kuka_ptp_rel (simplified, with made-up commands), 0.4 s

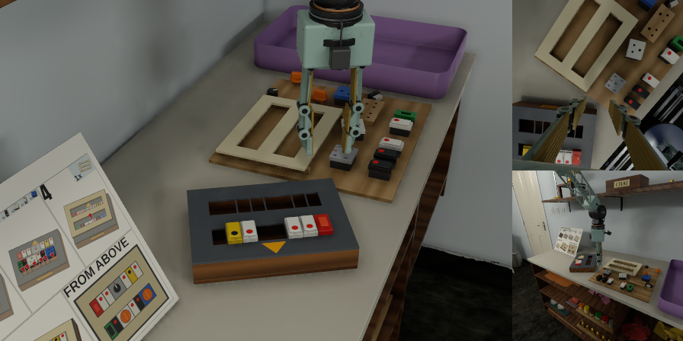R joints 6 54 82 1 44 53, 939 -94 103, 0 1 -100, -87 -50 -1, 59. Torso joints 176. Base. Camera 614 936 758, 35 -75 -56, -91 -41 -1

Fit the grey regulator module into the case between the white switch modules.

PTP_REL {A1 3.74, A2 0.55, A3 0.64, A4 0.27, A5 -1.15, A6 18.59}
